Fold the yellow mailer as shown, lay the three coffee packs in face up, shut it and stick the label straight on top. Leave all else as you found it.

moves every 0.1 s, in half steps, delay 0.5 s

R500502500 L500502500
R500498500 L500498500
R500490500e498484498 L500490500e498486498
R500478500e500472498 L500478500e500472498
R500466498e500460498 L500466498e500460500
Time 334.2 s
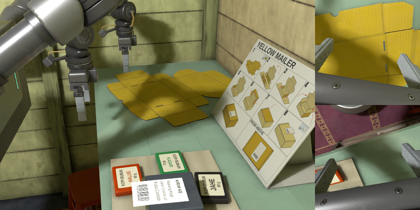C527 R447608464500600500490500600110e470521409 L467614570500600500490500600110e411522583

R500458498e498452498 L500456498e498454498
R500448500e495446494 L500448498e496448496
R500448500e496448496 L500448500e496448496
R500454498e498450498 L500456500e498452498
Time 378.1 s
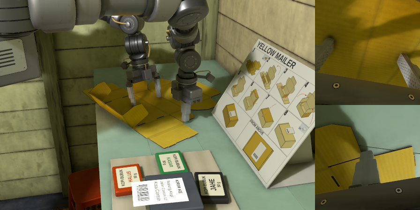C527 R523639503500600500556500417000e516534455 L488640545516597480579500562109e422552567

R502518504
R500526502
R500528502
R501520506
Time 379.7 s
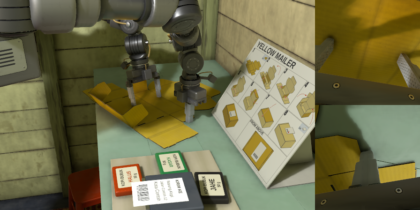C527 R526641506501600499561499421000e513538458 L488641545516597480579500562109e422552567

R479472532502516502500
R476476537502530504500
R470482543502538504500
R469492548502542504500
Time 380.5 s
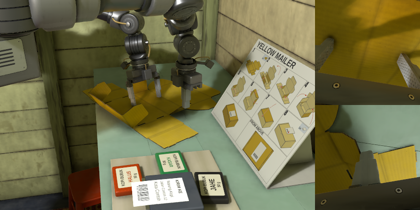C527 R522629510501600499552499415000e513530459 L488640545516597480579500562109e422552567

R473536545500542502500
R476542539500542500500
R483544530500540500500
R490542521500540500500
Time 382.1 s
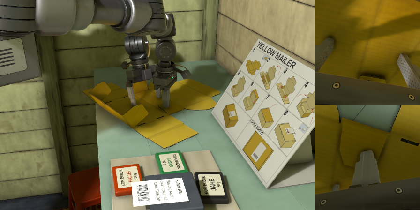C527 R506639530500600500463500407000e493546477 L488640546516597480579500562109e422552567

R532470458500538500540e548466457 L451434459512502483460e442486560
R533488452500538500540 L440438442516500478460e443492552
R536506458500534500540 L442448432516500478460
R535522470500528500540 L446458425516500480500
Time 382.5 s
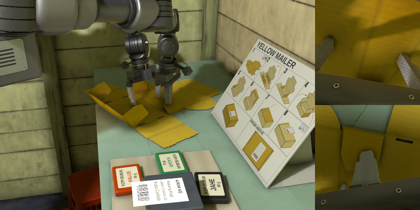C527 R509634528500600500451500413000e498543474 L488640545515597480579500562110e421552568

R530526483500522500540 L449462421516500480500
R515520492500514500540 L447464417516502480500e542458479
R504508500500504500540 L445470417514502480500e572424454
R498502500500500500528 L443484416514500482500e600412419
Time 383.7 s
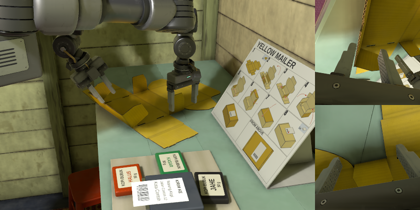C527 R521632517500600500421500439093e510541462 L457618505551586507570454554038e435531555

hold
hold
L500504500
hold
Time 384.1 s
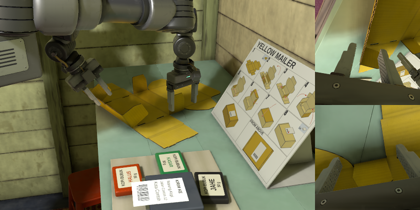C527 R521632517500600500421500439093e510541462 L456618503553585508570452553038e441528543

hold
L500502498
hold
L504514504e496496502
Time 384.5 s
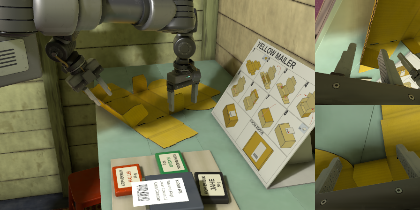C527 R521632517500600500421500439093e510541462 L456618503552585508570452553038e441528544

R498504504 L513534511e488516523
R496506504 L526560519e471548547
R495508507 L533582527e457572567
R495508507 L531576529500500500462
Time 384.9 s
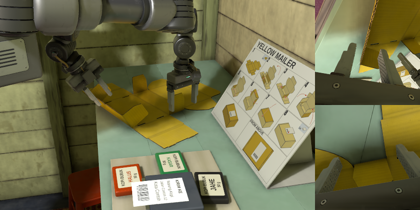C527 R521632517500600500421500439093e510541462 L456619503552585508570452553038e441528544

R493506507 L520548518
R492506505 L509520507
R492506505
R490508505
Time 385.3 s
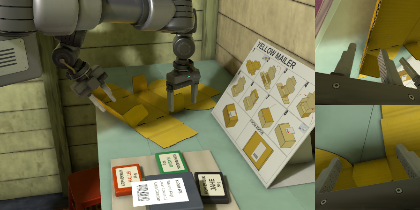C527 R520633517500600500421500439093e509541462 L459627505552585509570452553038e439533548

R489508509 L500504500
R489508511 L500504502494498505500
R489506511 L502504504488498515500
R489504511 L505504506482500522500
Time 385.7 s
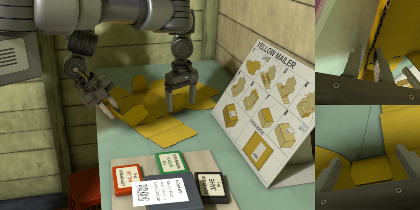C527 R519634519500600500421500439093e508542464 L463635508552585509570452553014e433542556

R487504513 L507504505480500524500
R487504509 L507504505479500526500
R486502498 L507506505479500526500
R487496489 L507508505480500524500
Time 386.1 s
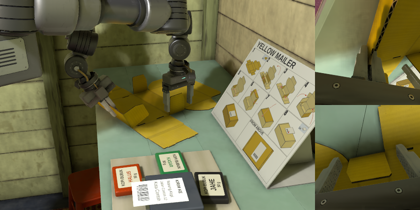C527 R517635520500600500421500439093e506543466 L463635508550586507570454555003e432542557

R489488487500498500500e519480486 L507508505480500524500e488490515
R485484488e517472488 L506508503484500518500e493492509
R480480486e517470488 L504508504491498509500
R476474482497500506500e515468492
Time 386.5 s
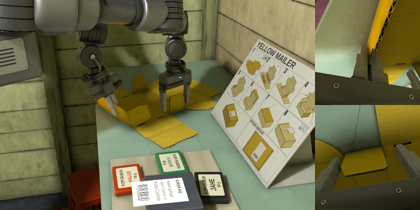C527 R514635522500600500421500439093e504543468 L464634509534594495577476559003e428539565

R469468477491500511500e508460499
R463468472488500515500e504458500
R456474466488500515500e506460495
R454484463491500511500e513470489
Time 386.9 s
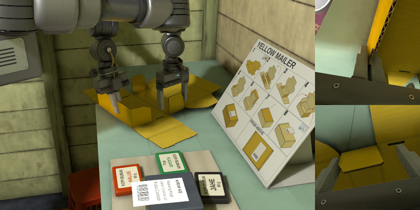C527 R512632520501600501421501439094e508540465 L465634510519597483580495560002e425537568

R452496461e515472486
R454508463496500504500e512484483
R460516466498500502500e512498481
R467524471502500498500e512508485
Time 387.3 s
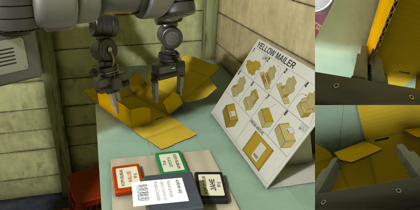C527 R506624517496600497421495439095e510533463 L465634510518597482580496560002e425536568

R478528478505500493500e510512485
R486526485506500495500e509512491
R491522493e504508496
hold
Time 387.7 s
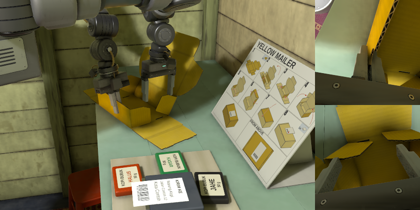C527 R498621510495600496421494439094e513526460 L465634510519597482580496560002e425537568

hold
hold
R502516500496498504500 L502504502500500500500
hold
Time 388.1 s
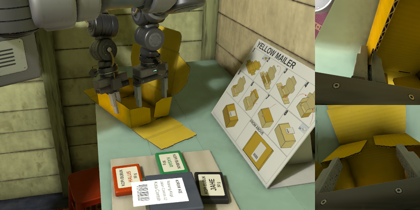C527 R494623507502600501421502439093e515527457 L465634510519597482580496560002e425537568

hold
hold
L502504502500498500540
L502504502500498500540
L502504502500500500539
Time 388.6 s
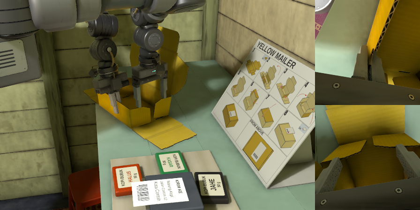C527 R493623506502600501421502439093e515527457 L465634510519597482580495560002e425537568

hold
hold
hold
hold
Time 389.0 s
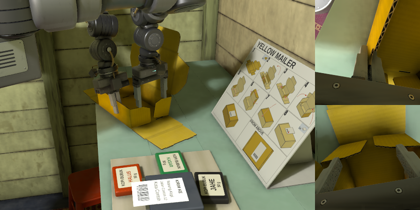C527 R494623507502600501421502439093e515527457 L465634510519597482580495560005e425537568

hold
L502502502
L504496504504506500500
L502486504508514499500
L500474504512522499500
R500518498 L498466504514530501500
L500460504516534500500
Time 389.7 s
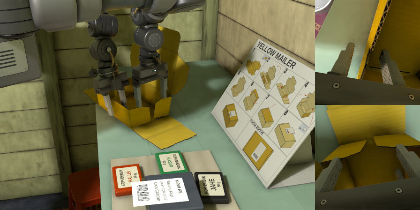C527 R494623507502600501421502439093e515527457 L465634510519597483580495560044e425537568

L499460506516536500500
L497462508516536500500
L494468515518536500500e510446483
L493478525518534500500e506450485
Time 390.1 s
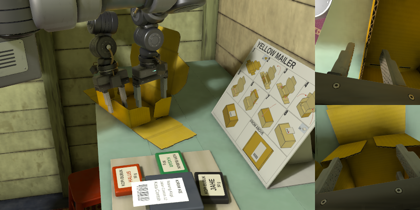C527 R494623507502600501421502439093e515527457 L465631510519597486585492552044e427533567

L491486533516536500500
L490492541516536500500
L489494545516534500500
L487494546518534500500
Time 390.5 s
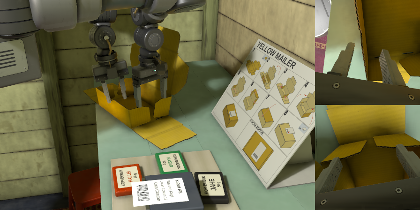C527 R493623507502600501421502439093e515527457 L464622511516598493595487528044e430523563

L487496546518536500500
L489496543516536500500
L489500545516534500500
L489502545516534498500
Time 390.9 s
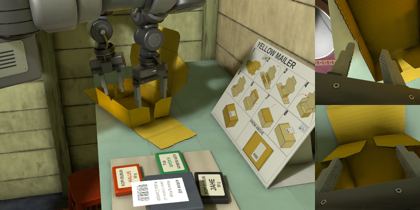C527 R493623507502600501421502438093e515527457 L462618517516599501599484501044e430515562

L489506545516536500500e487482511
L489506545518536500500e487486511
L489506545518536500500e479506526
L489508543516534500500e473516533
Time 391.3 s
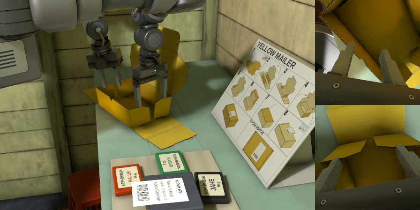C527 R493623507502600501421502438093e515527457 L459616527517598509596485474044e428511564

L489508545516534500500e471514533
L489508543516534498500e471516531
L492506537514530499500e469516531
L493506529510522499500e476510523
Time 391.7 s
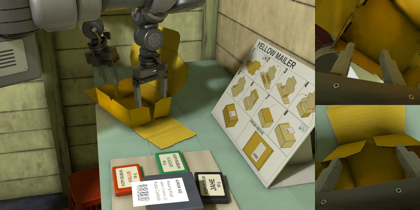C527 R493623507502600501421502438093e515527457 L456616536521596516586490449044e425509567

L496506521508514499500e487502511
hold
hold
hold
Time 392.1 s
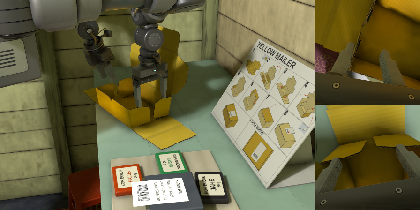C527 R493623507502600501421502438093e515527457 L454617545526594521570496429044e419513574

hold
hold
L504504504
L505504506
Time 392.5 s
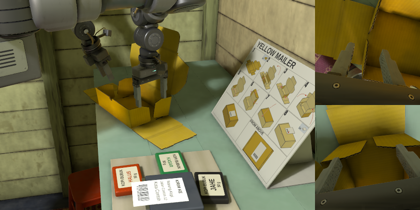C527 R493623507502600501421502439093e515527457 L452617549530593524562500421044e416515577

hold
hold
hold
R500518498496500504485
hold
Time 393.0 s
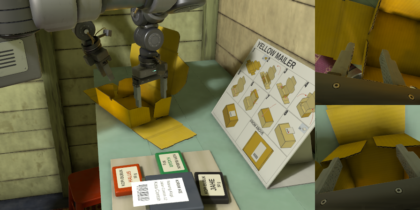C527 R493623507502600501421502438093e515527457 L453617549530593524562500421044e416515577

hold
R502514500
R500514498
R498516496 L502504500
R495518494
hold
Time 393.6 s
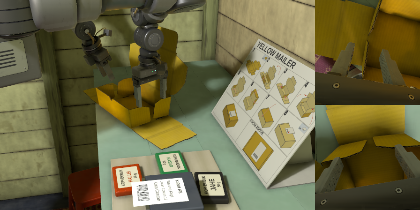C527 R493623506501600501421501438082e515527457 L453617549530593524562500421044e416515578

hold
L506522503500502502500
L515544508500504502500
L522566514500504500500
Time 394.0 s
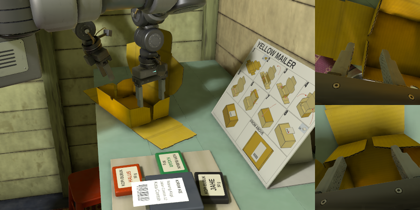C527 R493623506501600500421501438077e515528457 L453617549530593524562500421044e416515578

L524574518e484578518
L522568516e483574514
L515554512500500500467
L513528505
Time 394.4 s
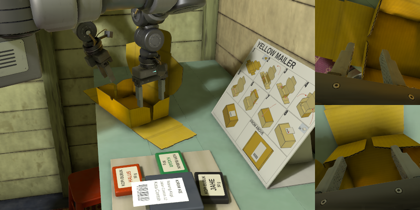C527 R493623506500600500421500438077e515528457 L453620550529593523561501421044e416516578

L508512497
L506502495
L504502498
hold
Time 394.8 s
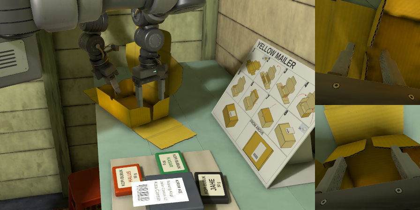C527 R493623506500600500421500438077e515528457 L458633553529593523560501420044e414531580

L502504500498500500489
hold
L500502502500500500500
hold
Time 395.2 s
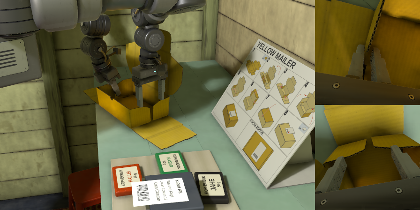C527 R493623506500600500421500438077e515528457 L459635552529593523560501420011e414534579

hold
hold
hold
L500504500
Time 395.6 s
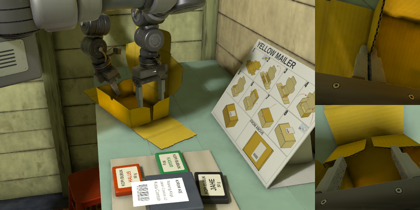C527 R493623506500600500421500438077e515528457 L459635552530593522560500420002e414534579

L500502500
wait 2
R499496492
R502480484500496500460
R512478477502484500460 L500502500
R519490470500470500460
R522504465500464502460
R523508467500462502460
R523510467500462500460
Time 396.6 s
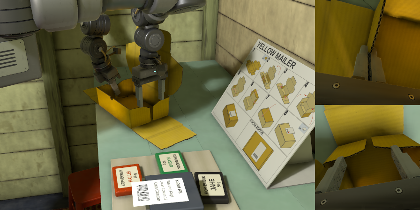C527 R493623506500600499421500438078e515527457 L459635552530593522560500420002e414534579

R523510467500460500472
R521508468500462500500
R523508467500462500500e511486473
R521510468500462500500e511484473
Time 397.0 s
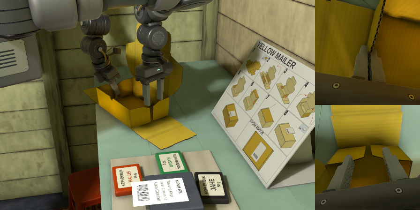C527 R496620500500600500433500425042e519524451 L459635552530593523560500420002e414533579

R523510467500462500500
R523508469500462500500
R523512467500462500500
R523514469500462500500
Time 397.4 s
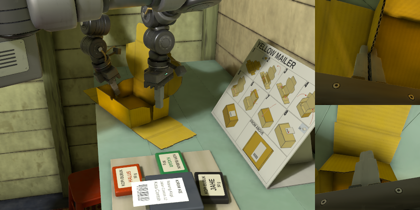C527 R501621493500600500456500410000e522524444 L459635552530593522560500420002e414533579

R523516469500462500500
R523518471500462500500
R523520471500464500500
R523522473500462500500
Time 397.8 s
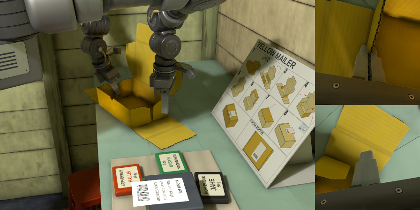C527 R505623486500600500482500402000e524522438 L459635552530593523560500420002e414534580

R523522473500462500500
R521522474500462500500e511514469 L498502500498500500500
R521520474500462498500e509514471 L498502500498500498500
R522520476500464498500e507512475 L500502500496500496500
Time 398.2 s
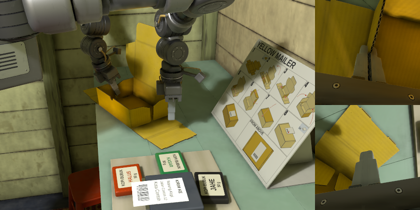C527 R510626480500600500510500400000e526522433 L459635552530593522560500420002e414534580

R520520478500468500500e505512475 L500502500496500496500e487498509
R516516482500474500500e505512475 L500502502496500496500e485496514
R511510489500482500500e504512481 L500502502496500496500
R505508493e501506488
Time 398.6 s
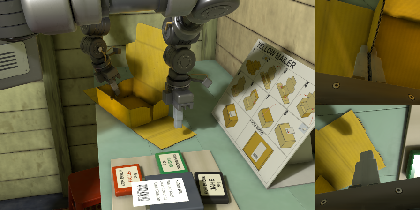C527 R515630475499600500536500407000e528525427 L459635552530593522560500420002e414534580

R502502498500498500500 L498502500498500498500
L500502500
hold
hold
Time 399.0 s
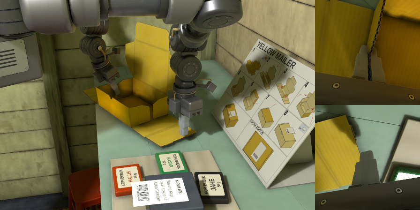C527 R519633470500600500557500418000e529528422 L459635553531593520560497420002e412534581

hold
hold
hold
hold
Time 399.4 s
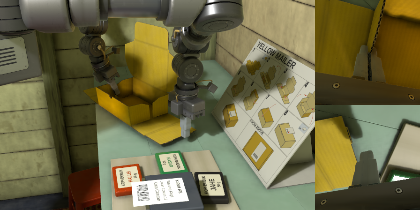C527 R519634469500600500560500420000e529529421 L459635553532593519560495420002e410534582

R494526503
R488546505
R485540512 L500502498
R486516516
R489496513
R493486507
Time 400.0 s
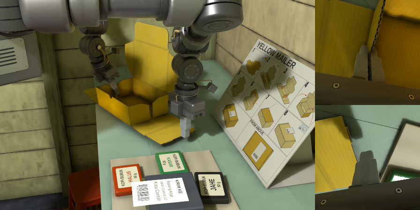C527 R519634469500600500560500420000e529529421 L459635553533593519560495420002e410534582

R493476509 L498500500500500500500
R493472513 L498502500502500502500
R492468517 L500502500504500504500
R490466521502500500500
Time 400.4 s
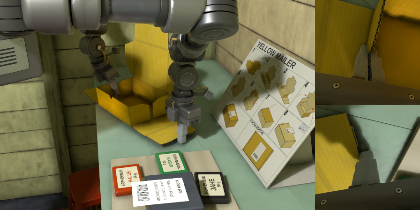C527 R517640472500600499560500420000e528534424 L459635553532593519560495420002e410534582

R487460530504500496500 L502500498502500502500
R486454536507500491540 L502500496502500502500
R481452544511500487540
R479452548514500482540e491458529
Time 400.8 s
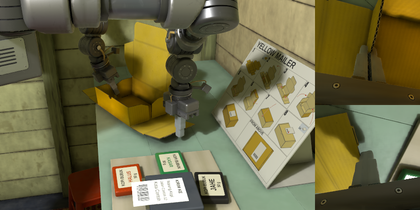C527 R516635473500600499559500420000e528531425 L458635553531593520560497420002e411534582

R477456547518500478540
R474462541519500474540 L502502500
R470468539521500472540
R468474542523500471540
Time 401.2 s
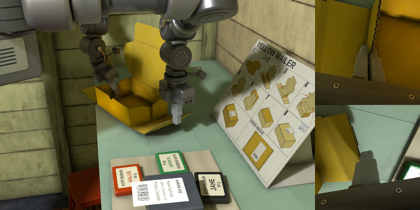C527 R513626479504600503559499420000e527526428 L458635553530593522559500419002e413533580

R466482544523500471540
R467488546521500472540
R463498550514500482527
R459508553
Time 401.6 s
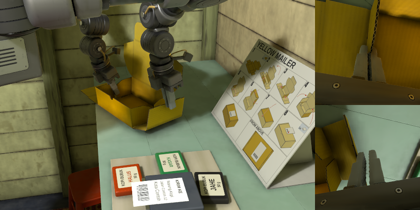C527 R509617488521597514559499420014e525520435 L458635553530593522559500420002e413533580

R461518550
R467526546
R478532539
R487538532e481520528
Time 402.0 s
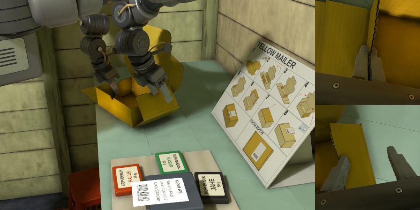C527 R502613497539588528559500420072e519519449 L459635553530593522559500420002e413533580

R498546522
R505550513
R512552501
R519550494500500498460
